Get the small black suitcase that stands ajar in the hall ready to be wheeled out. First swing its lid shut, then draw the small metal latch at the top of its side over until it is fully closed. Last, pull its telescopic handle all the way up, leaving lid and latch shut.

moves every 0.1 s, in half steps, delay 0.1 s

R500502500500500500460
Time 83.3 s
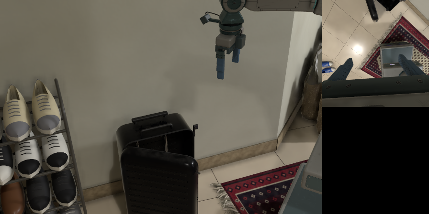C534 R546659540499600500551501586110e633617545

R492522501500498502460
R481554505503494506460
R469584509506492509460
R463598510506492511460
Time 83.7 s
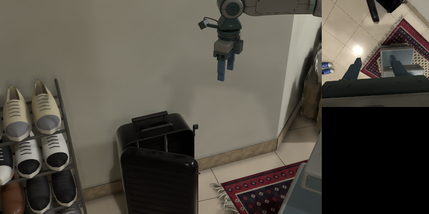C534 R544664540498600500549501587067e633617545

R461604508504490512463
R461606508504490512500
R461606510506490513500
R461604510506490513500
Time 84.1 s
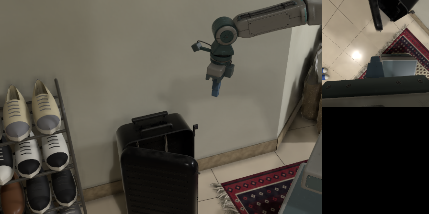C534 R535687542489599504543502590000e630618545

R459604509506490513500
R459604509504490513500
R459604509504490513500
R461604510506490511500
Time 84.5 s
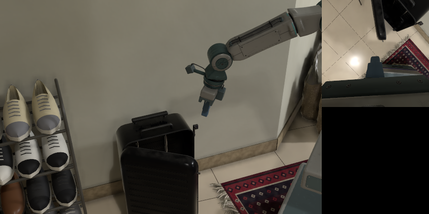C534 R527708544480598506536502593000e623621544

R461602508506490511500
R461602508506490513500
R463594508504490513500
R468582505504492510500
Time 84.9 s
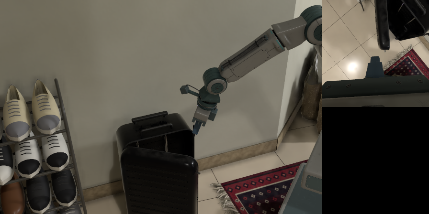C534 R519729546471595508529500596000e612627543

R479554506503494506500
R492526501
R500506500500500502500
hold
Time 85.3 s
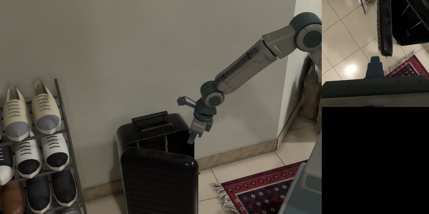C534 R515738546468594509526500597000e605631542

R500502500
R491520495
R475550484500498500500
R461580474500496500500
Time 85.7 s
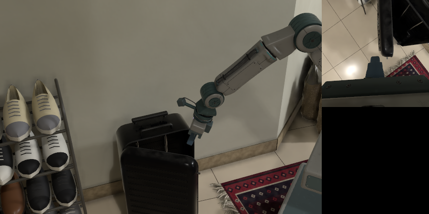C534 R514740546467594509526500596000e605632542

R455596471500496500500
R455604475500496502500
R461610482500496502500
R469612495500496502500
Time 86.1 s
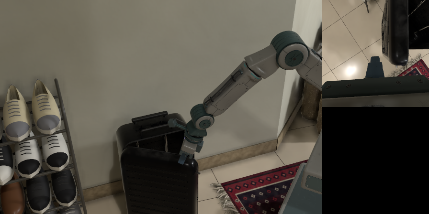C534 R505760540467594508524500597000e592644538

R479614509500496500500
R491604530500492500500
R500586549500488500500
R509554567500482502500
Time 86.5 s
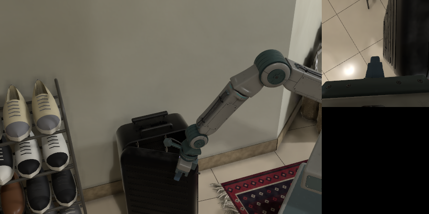C534 R502781543467594507519500598000e581660539

R517526580500478500500
R529508588498474500500
R535502589498474500500
R535502588500472500500
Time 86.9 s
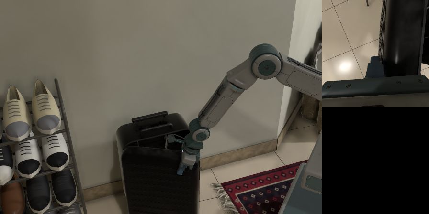C534 R506786560466594501504500600000e579663556

R528500587500472500500
R525502589500474498500
R518502586500476498500
R512502575500478500500
